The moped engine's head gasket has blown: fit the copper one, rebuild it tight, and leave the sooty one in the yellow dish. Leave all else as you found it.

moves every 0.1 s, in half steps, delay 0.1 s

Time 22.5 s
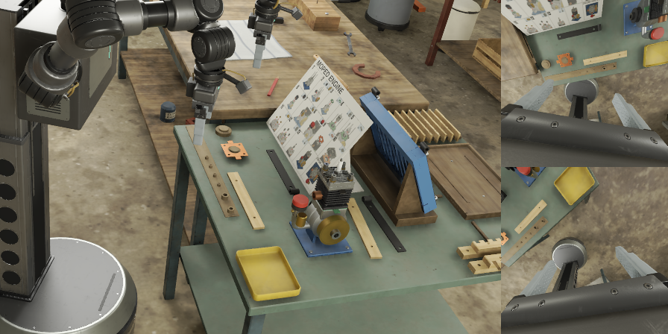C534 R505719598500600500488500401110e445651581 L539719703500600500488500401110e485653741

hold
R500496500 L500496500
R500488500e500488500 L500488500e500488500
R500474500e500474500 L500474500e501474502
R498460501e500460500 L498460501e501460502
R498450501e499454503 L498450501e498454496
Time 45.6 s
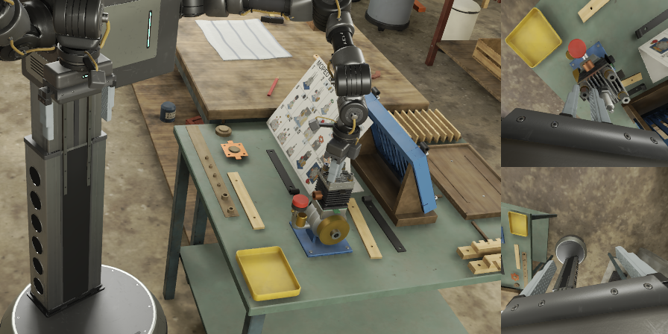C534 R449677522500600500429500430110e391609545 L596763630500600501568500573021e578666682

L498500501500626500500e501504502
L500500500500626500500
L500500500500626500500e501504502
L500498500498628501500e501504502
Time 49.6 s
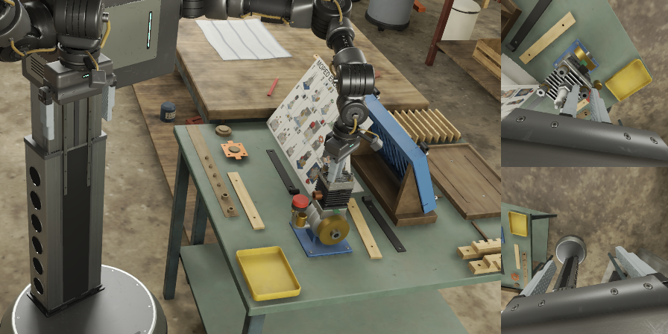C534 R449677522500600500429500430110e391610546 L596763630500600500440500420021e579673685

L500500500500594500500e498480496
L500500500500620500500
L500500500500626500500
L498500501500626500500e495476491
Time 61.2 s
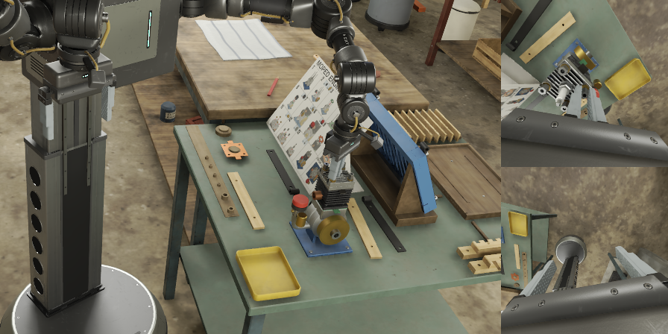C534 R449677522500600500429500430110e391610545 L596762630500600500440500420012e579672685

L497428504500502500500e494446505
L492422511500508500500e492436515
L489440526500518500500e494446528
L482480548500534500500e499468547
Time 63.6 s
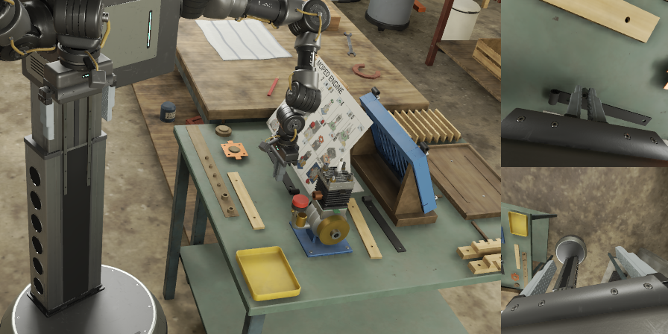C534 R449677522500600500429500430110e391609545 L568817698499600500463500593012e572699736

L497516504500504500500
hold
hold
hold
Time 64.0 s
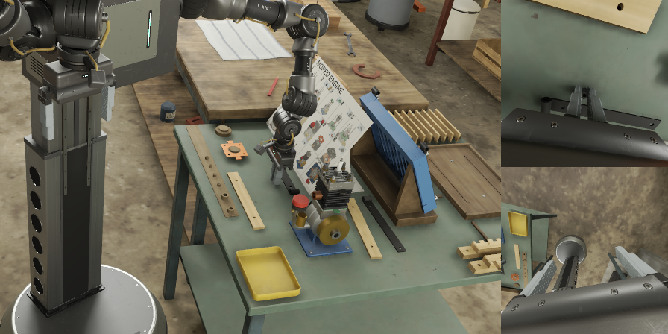C534 R449677522500600500429500430110e391609546 L568822699500600500469500595012e572701735

L499502498500500500514
hold
hold
hold
hold
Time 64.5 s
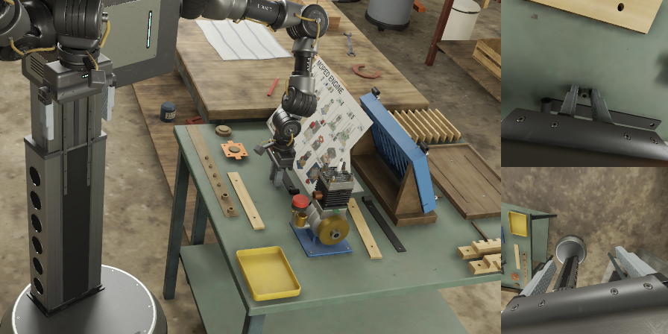C534 R449677522500600500429500430110e391610546 L568822699500600500469500595026e572701735

L500498500
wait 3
L502486499500502500500
L503468496500506500500
L510442488500518500500
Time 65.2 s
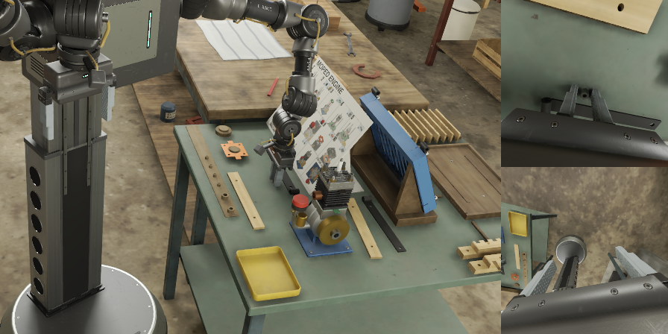C534 R449677522500600500429500430110e391609546 L568821699500600500469500595026e572701735

L513424478500532500500
L524410463500550500500
L530406453500564500495
L536404448501572502500
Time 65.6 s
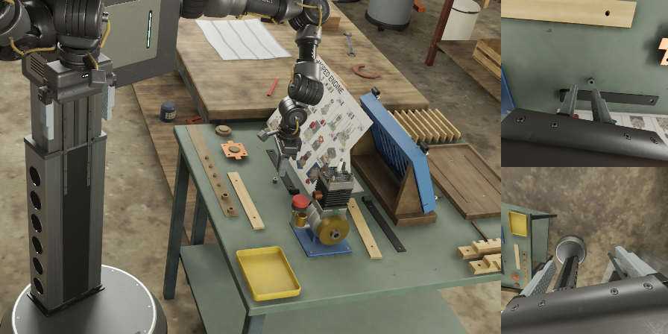C534 R449677522500600500429500430110e391609546 L571807695500600500489500599026e572693738

L538406447501574502500e515452477
L538406447500576500500
L536406448502576499500
L535406446502576499500
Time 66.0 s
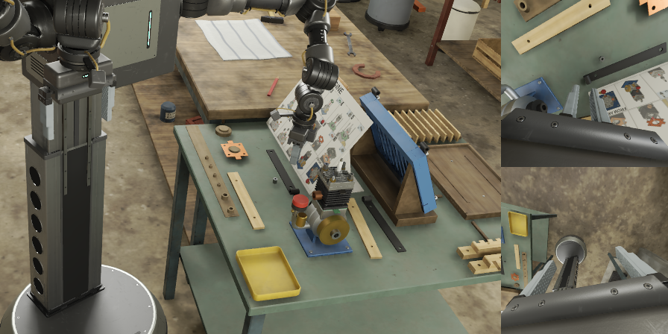C534 R449677522500600500429500430110e391609546 L578788684500600499539501592021e575684735

L539408444500576500500
L543416438500576500500
L546428432500574500500
L553438424500574500500e516456425
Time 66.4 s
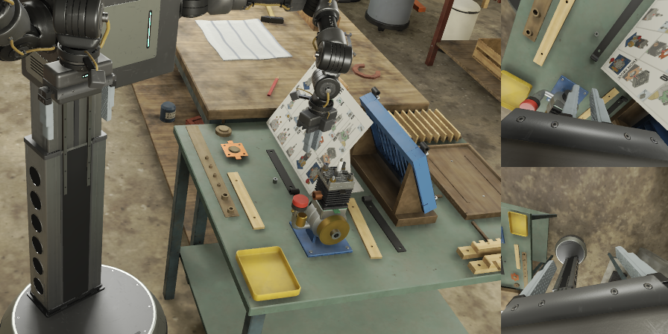C534 R449677522500600500429500430110e391609545 L586770673500600500580500560021e577676728

L558446419502574499500
L558452416502574499500
L553460419500572500500
L544482433500560500500
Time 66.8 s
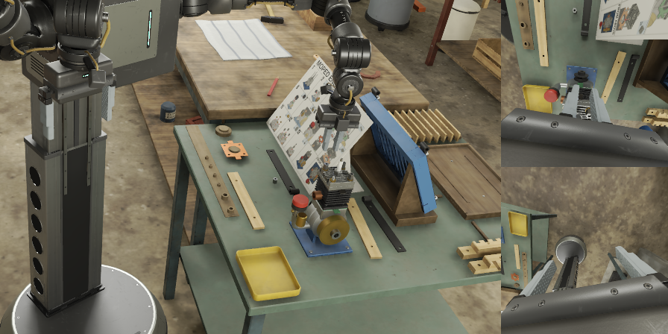C534 R449677522500600500429500430110e391609545 L597759657500600500599500513021e580668711

L535508453499542498500
L520532474499524498500
L509542491500510500500
L502536499
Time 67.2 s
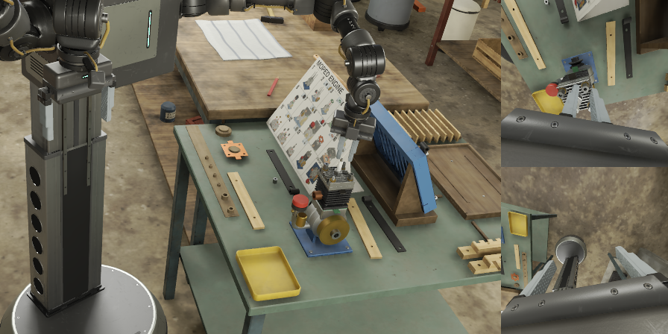C534 R449677521500600500429500430110e390609545 L604759647500600500598500481021e580668698

L500522500500500500479
hold
hold
hold
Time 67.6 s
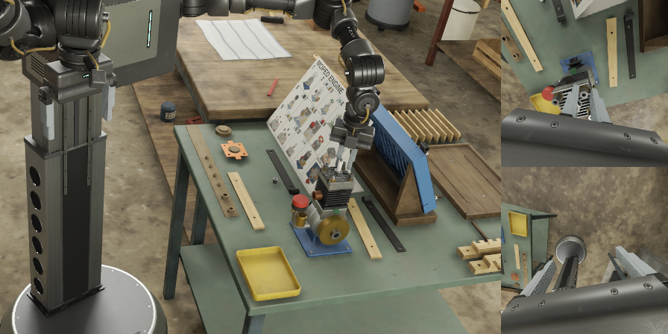C534 R449677522500600500429500430110e391609545 L604764646500600501598500480018e581670697

hold
hold
hold
hold
L501498502499452498500
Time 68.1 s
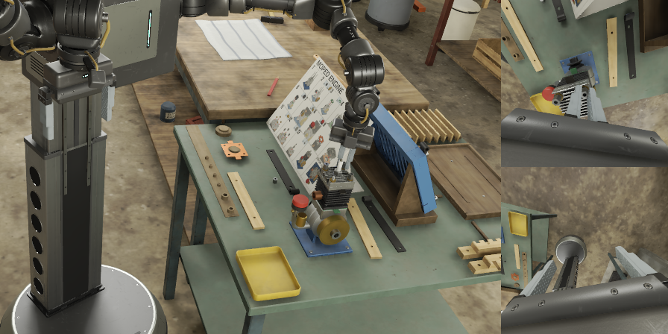C534 R449677522500600500429500430110e391609545 L604764646500600501598500480012e581670697

L500498500499402498500
L500498500500374500500e502516508
L500498500500372500500e500504500
L500498500500372500500e500498500
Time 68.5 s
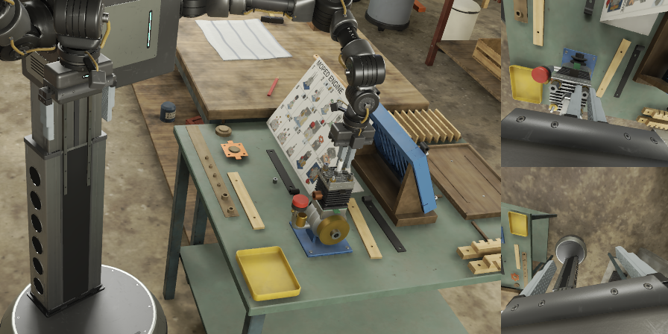C534 R449677522500600500429500430110e391609545 L604764646500600500591500542012e581673698

L500498500500372500500
L500498500500372500500e500498500
L500498500500372500500
L500498500500372500500e499494498
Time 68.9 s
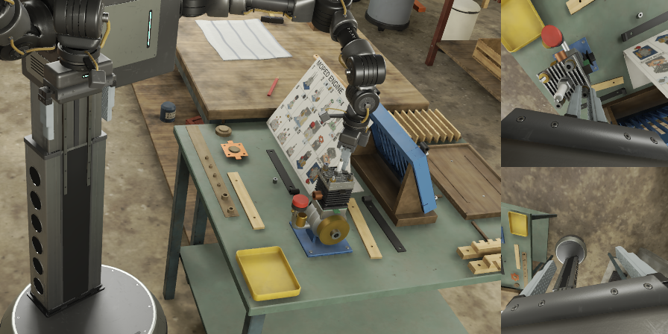C534 R449677522500600500429500430110e391609545 L604764646500600500525500597012e581673698

L500498500500374500500
L500498500500372500500e499494498
L500498500500372500500
L500498500500374500500e499494498
